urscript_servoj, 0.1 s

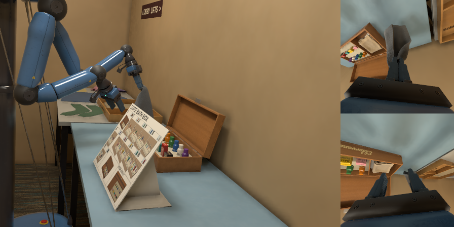R joints -16 -20 134 12 -76 -17, 405 -78 1010, 53 36 -77, -56 83 0, 57. L joints 7 20 109 22 -107 -37, 590 200 1089, 38 -32 -87, 65 76 1, 5. Torso joints 775. Base. Camera 65 -1679 1344, 36 91 -20, 93 -34 11
servoj([-0.2712, -0.3536, 2.3436, 0.2102, -1.3241, -0.3026]) # right
rq_move(100) # right
servoj([0.1307, 0.3491, 1.9052, 0.3925, -1.8605, -0.6496]) # left
rq_move(240) # left
set_torso([0.775])
set_base([0.000, 0.000, 0.0000])

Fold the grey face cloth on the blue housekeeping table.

servoj([0.1523, 0.3277, 2.0234, 0.4643, -1.8754, -0.5921]) # left
rq_move(242) # left
set_base([0.000, 0.000, -0.0002])
